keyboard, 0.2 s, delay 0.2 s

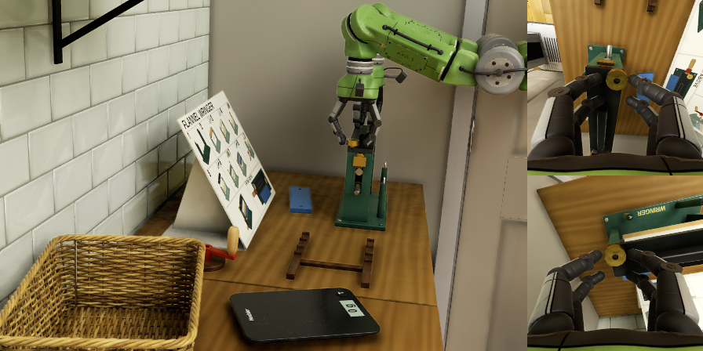R 281 340 1815, 0 100 0, -34 0 -94, 35, tips 19 -25 147, 18 26 147, -18 24 147, -18 -25 147. L 222 340 1607, 0 100 0, -99 0 11, 36, tips 18 26 146, 18 -26 147, -18 -24 146, -18 25 146. Base. Camera 1442, 1 26 96, 100 -5 0

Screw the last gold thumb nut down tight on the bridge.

R> d2 s7 q24 L> a6 s5 q24 x1
